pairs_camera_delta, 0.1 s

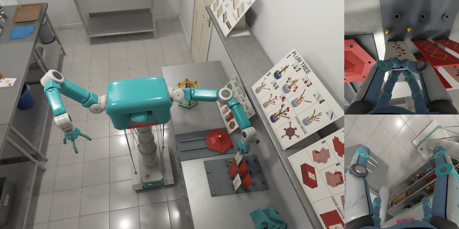R -566 159 1327, 0 59 81, 99 -13 10, 126, tips 0 -73 123, 72 0 123, 0 72 123, -72 0 123. L 485 263 1546, 1 69 73, 79 44 -43, 4, tips 0 9 123, 9 0 123, 0 -8 124, -8 0 123. Base. Camera 2451, 0 -59 -81

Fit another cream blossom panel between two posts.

R: position x=+0 y=+0 z=+0 | L: position x=+0 y=+0 z=+0 grip=-4 thumb thumb_x=+0 thumb_y=-22 thumb_z=-18 index index_x=-31 index_y=+0 index_z=-27 middle middle_x=+0 middle_y=+31 middle_z=-28 ring ring_x=+32 ring_y=+0 ring_z=-28 | base forward=+0 left=+0 turn_left=+0.0
